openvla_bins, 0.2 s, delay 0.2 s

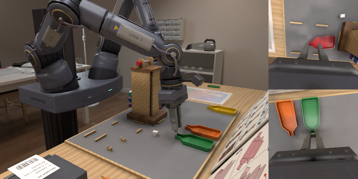R 135 113 684, 14 97 18, -59 23 -78, 16. L 122 -9 982, 18 97 15, -58 23 -78, 29. Base. Camera 354, -1 -96 -28

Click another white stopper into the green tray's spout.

128 128 128 128 128 128 0 128 128 128 128 128 128 66 128 128 128
